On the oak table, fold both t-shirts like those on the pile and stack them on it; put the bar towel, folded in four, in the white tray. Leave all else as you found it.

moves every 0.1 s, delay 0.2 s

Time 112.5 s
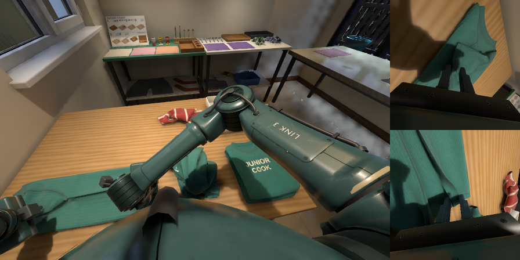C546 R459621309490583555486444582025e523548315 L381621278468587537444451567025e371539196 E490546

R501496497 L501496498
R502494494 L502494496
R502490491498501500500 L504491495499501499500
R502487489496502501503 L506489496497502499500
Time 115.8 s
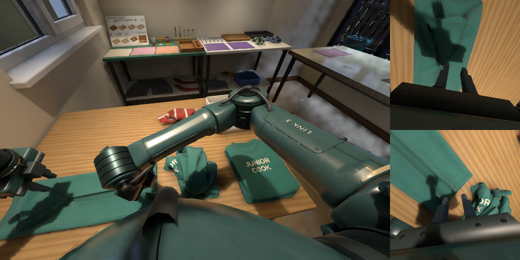C546 R463608300496595532537472589031e531550318 L388605296492599514488486598028e365538220 E490546

R501501501497515504500 L509500523494518498500
R501502500497514504500 L510500521494517498500
R500502500497514504500 L512500519495517499500
R500501501497514504500 L513500518496518499500
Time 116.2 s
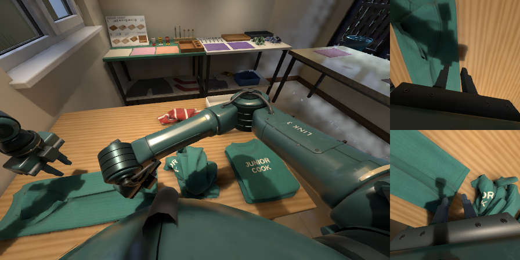C546 R464608300496596529558479579031e533552318 L392605308498600506514494599028e366537236 E490546

R500501501498512504500 L514500517497518499500
R500502501499511503500 L517501517499518499500
R500502501499511502500 L520502517499518499500
R500503501498510502500 L524503517499519499500
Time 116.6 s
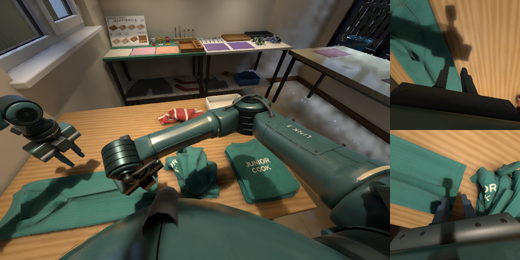C546 R464609300495597525574486566031e534555317 L398605316500600499540500592028e369536248 E490546

R500503501498510502500 L528503517499519499500
R500503502499511502500 L531504517499518499500e514499529
R499503501499511503500 L534505517500518499500e516499530
R499503501499510503500 L537505517500518500500e519501530
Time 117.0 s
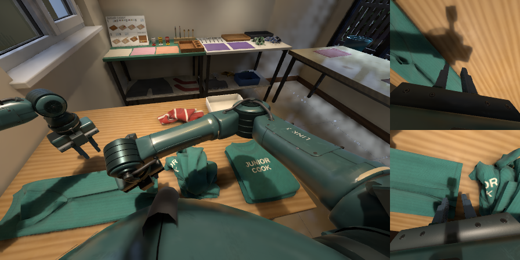C546 R464610301496597524584490554031e534558317 L408606324501600497565501576028e373537260 E490546

R499504502499510502500 L540506517499518500500e522504530
R499504502499510502500 L543507516499519499500e525504531
R499504501498510502500 L545507515499519499500e528504531
R499504501498510502500 L547508514499518499500e531505530
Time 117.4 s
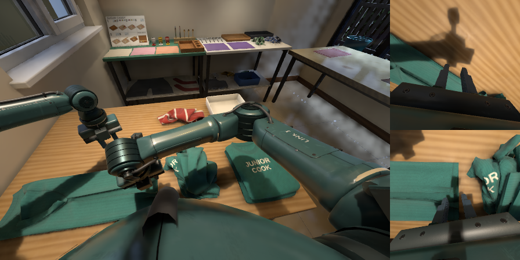C546 R464611302497597523592494539031e535560316 L424609331501600496583502556028e382538273 E490546

R499504501499511503500 L549508513500518499500
R498503501499510503500 L544507510500516499500
R499503501499507502500 L534506507500512499500
R499502501500504501500 L522504505500508499500
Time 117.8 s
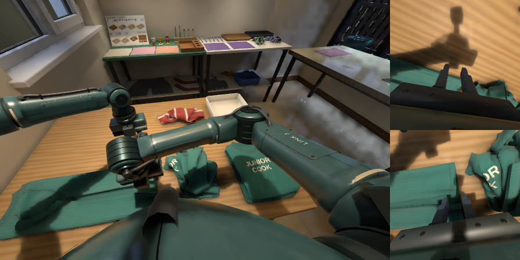C546 R463612302497598521597498524031e535562316 L445612338501600494596501530028e395539287 E490546

L509501502
hold
hold
L500500500
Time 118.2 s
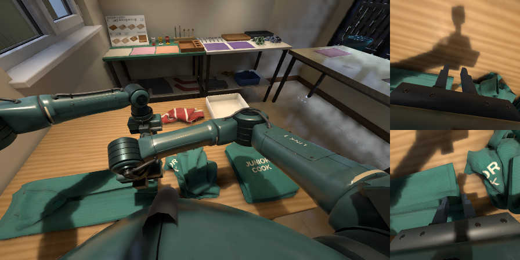C546 R463613303496598521599500517031e535563315 L455613340501600493599500517028e403541292 E490546

B495500500
B483500500
B468500500
R500499498500500500500 B459500500
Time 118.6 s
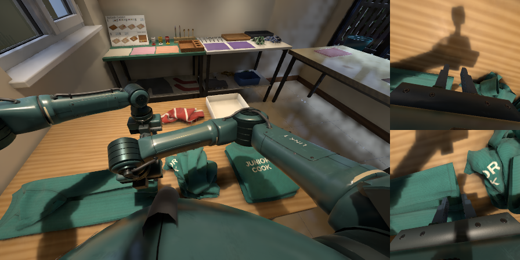C546 R463613302496598521599500517031e535563315 L455613340501600493599500517028e403541291 E490546

B459500500
R500500500 B469500500
B485500500
hold
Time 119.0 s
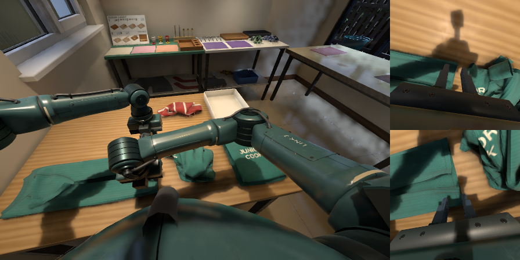C546 R462613303496598521599500517031e535564316 L455613340501600493599500517028e403541292 E490546

hold
hold
hold
hold
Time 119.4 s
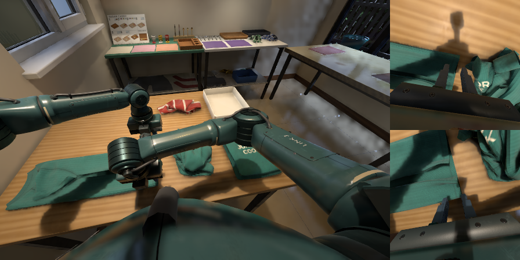C546 R463613302496598521599500517031e535563315 L455613340501600493599500517028e403541291 E490546

hold
R499503501 L499503500
R499506501 L497506500500500500503
R498510502 L496510500
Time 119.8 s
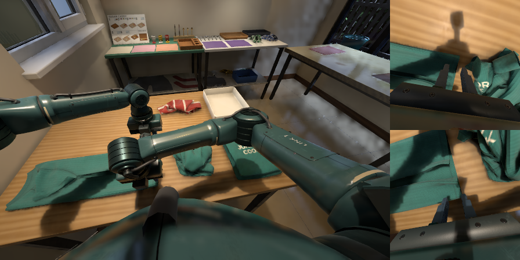C546 R463613303496598521599500517031e535563315 L455613340501600493599500517028e403541292 E490546

R497512503 L496513500
R498513502 L496515500
R499513501 L497514500
R500513501 L498514500
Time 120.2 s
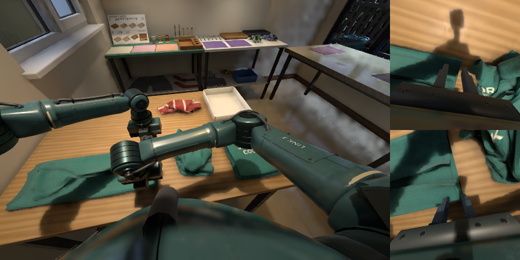C546 R462618304496598521599500517031e535565315 L453618340501600493599500517031e403544291 E490546

R500512500 L499514500
R500510500 L500512500
R500507500 L500508500
R500504500 L499504500
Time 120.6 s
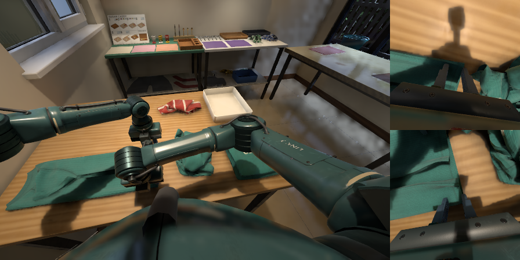C546 R461623304496598520599500517031e535567314 L453624340501600493599500517031e403547291 E490546

hold
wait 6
R499503500500500500496 L498503500499500500495
R498503500500500500490 L497503500499500500490
R497503499 L496503500
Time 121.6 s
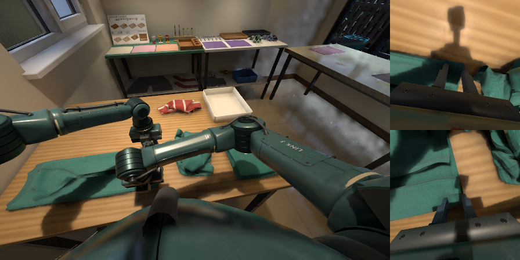C546 R461624304496598521599500517031e535568314 L453625340501600494599500517031e403548291 E490546

R497503499499500499494 L496503499500500500494
R497503499 L496503499
R497503500500500500492 L496503499500500500492
R497503500500500500492 L495503499500500500492
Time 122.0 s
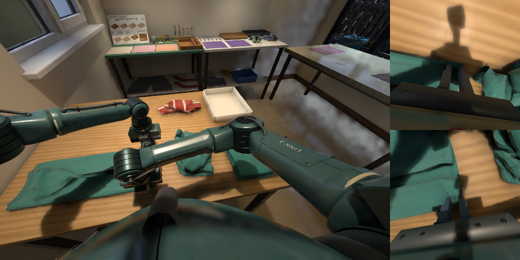C546 R460624304496598521599500517016e533568313 L452625340501600493599500517016e402548291 E490546

R497503499 L496503499
R497503499500500500495 L496503499499500501495
R497503499 L496503499
L497503499
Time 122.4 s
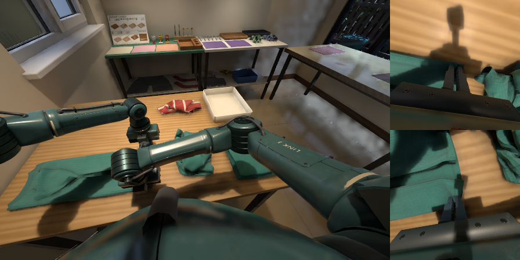C546 R459624304496598521599500517005e532568313 L450625340502600494599499517007e401548290 E490546

hold
hold
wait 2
R501499500 L500499499
R503495501499500501500 L502495500
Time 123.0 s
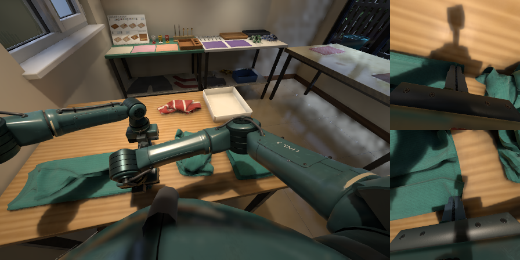C546 R458624303496598521599500517003e531568313 L450625340501600493599500517002e401548290 E490546

R506489501 L506489501499500502500
R509485502500500502500 L510484502e509489507
R510483502500499503500 L511482502500500502500
R509483502 L509483501500500502500
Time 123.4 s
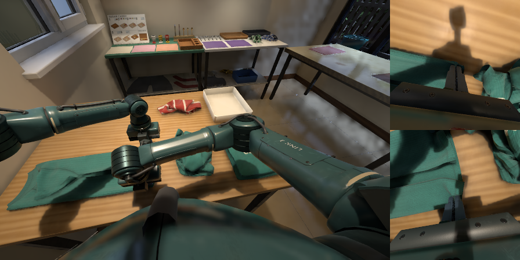C546 R460621303495598520598501517003e534567313 L452622339499600492599502517002e402547291 E490546

R507487501499500501500 L508487500500500502500
R504491500499500501500 L506490501500500502500
R502495501
hold
